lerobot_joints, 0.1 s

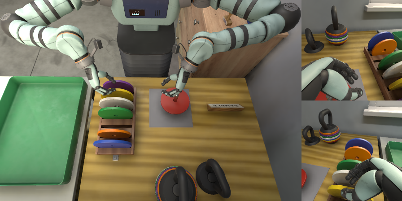R joints 59 72 -36 131 94 -80 121, 459 -126 176, -14 65 -75, 94 -15 -31, 17, tips 13 25 104, 20 54 105, 5 55 105. L joints 88 74 -74 132 80 -60 135, 459 75 159, -13 -68 -73, -93 -16 32, 17, tips 12 -24 104, 20 -54 105, 5 -55 105. Torso joints 179. Base. Camera 773 8 715, -42 2 -91, 1 100 2
{"right_j1.pos": 59.0, "right_j2.pos": 71.9, "right_j3.pos": -35.9, "right_j4.pos": 131.4, "right_j5.pos": 94.4, "right_j6.pos": -79.7, "right_j7.pos": 121.3, "right_grip.pos": 21, "right_thumb_x.pos": 12.7, "right_thumb_y.pos": 24.5, "right_thumb_z.pos": 104.1, "right_index_x.pos": 19.8, "right_index_y.pos": 54.2, "right_index_z.pos": 104.7, "right_middle_x.pos": 5.4, "right_middle_y.pos": 54.6, "right_middle_z.pos": 104.9, "left_j1.pos": 88.3, "left_j2.pos": 73.5, "left_j3.pos": -74.1, "left_j4.pos": 132.0, "left_j5.pos": 79.7, "left_j6.pos": -59.6, "left_j7.pos": 135.1, "left_grip.pos": 22, "left_thumb_x.pos": 12.5, "left_thumb_y.pos": -24.3, "left_thumb_z.pos": 104.4, "left_index_x.pos": 20.1, "left_index_y.pos": -54.2, "left_index_z.pos": 104.9, "left_middle_x.pos": 5.4, "left_middle_y.pos": -54.5, "left_middle_z.pos": 105.5, "t1.pos": 179.0, "forward.pos": 0.0, "left.pos": 0.0, "turn_left.pos": 0.0}

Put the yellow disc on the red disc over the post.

{"right_j1.pos": 43.9, "right_j2.pos": 78.4, "right_j3.pos": -26.1, "right_j4.pos": 133.8, "right_j5.pos": 86.7, "right_j6.pos": -66.1, "right_j7.pos": 108.3, "right_grip.pos": 22, "right_thumb_x.pos": 12.7, "right_thumb_y.pos": 24.4, "right_thumb_z.pos": 104.1, "right_index_x.pos": 19.8, "right_index_y.pos": 54.2, "right_index_z.pos": 104.7, "right_middle_x.pos": 5.5, "right_middle_y.pos": 54.6, "right_middle_z.pos": 104.9, "left_j1.pos": 84.4, "left_j2.pos": 67.1, "left_j3.pos": -73.0, "left_j4.pos": 134.2, "left_j5.pos": 62.6, "left_j6.pos": -62.0, "left_j7.pos": 144.4, "left_grip.pos": 21, "left_thumb_x.pos": 12.1, "left_thumb_y.pos": -25.1, "left_thumb_z.pos": 103.6, "left_index_x.pos": 20.1, "left_index_y.pos": -54.5, "left_index_z.pos": 105.0, "left_middle_x.pos": 5.4, "left_middle_y.pos": -54.3, "left_middle_z.pos": 105.4, "t1.pos": 179.6, "forward.pos": 0.1, "left.pos": 0.0, "turn_left.pos": 0.0}
